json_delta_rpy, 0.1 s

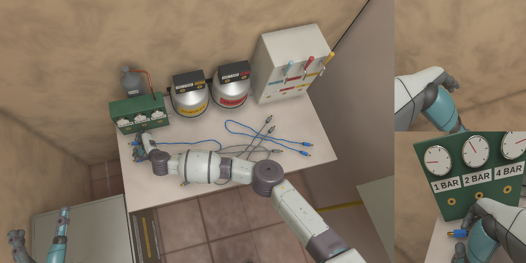R 963 185 3, 38 57 -73, 83 -56 0, 18, tips 24 31 133, 26 86 136, 9 54 93. L 653 438 566, 99 -11 -6, -9 -97 24, 119, tips 21 14 152, 30 -130 154, 6 -130 154. Base. Camera 451 107 1243, 32 -17 -93, -48 -88 0

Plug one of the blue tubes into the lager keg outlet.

{"right": {"position": {"x": -0.7, "y": 0.3, "z": -1.0}, "rotation": {"roll": 0.2, "pitch": 0.4, "yaw": 3.0}, "index": {"index_x": -1.1, "index_y": -0.5, "index_z": -0.9}}}
